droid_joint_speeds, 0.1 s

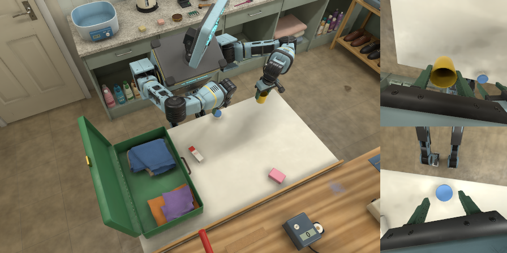R joints 137 -4 -96 103 -65 82 83, 306 84 86, -20 -7 -98, -35 94 0, 70. L joints 141 66 -87 123 -67 105 61, 387 304 171, -12 -1 -99, 2 -100 1, 54. Torso joints 320. Base. Camera 1115 -432 1240, -54 22 -81, 42 91 -3

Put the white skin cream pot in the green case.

[-0.10, -0.04, -0.18, 0.12, -0.27, -0.22, 0.14, 0.36, 0.00, 0.00, 0.00, 0.00, 0.00, 0.00, 0.00, 0.54, 0.000, 0.000, 0.000, 0.00]
